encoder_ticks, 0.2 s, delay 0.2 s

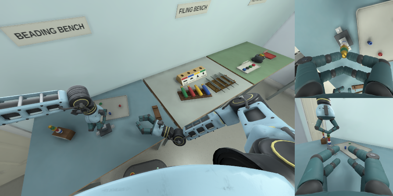R joints 61 50 -129 115 -94 -52 -127, 360 -24 97, 56 83 0, 83 -56 -1, 18, tips 19 -17 132, 19 17 131, -19 17 131, -19 -17 131. L joints 101 52 -116 122 -94 72 57, 391 178 119, 0 0 -100, 98 -20 0, 7, tips 19 12 107, 19 -11 108, -19 -5 108, -19 5 108. Torso joints 707. Base. Camera 126 -16 619, 59 -13 -79, -21 -98 0
2741,2612,584,3357,974,1460,606,18,19,-17,132,19,17,131,-19,17,131,-19,-17,131,3198,2638,723,3433,981,2862,2701,7,19,12,107,19,-11,108,-19,-5,108,-19,5,108,707,0,0,2048

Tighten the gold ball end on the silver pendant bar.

2741,2612,584,3357,974,1460,606,19,19,-18,132,19,17,131,-19,17,131,-19,-17,131,3208,2679,709,3473,967,2864,2027,0,19,9,106,19,-6,104,-19,1,103,-19,-1,103,706,0,0,2048
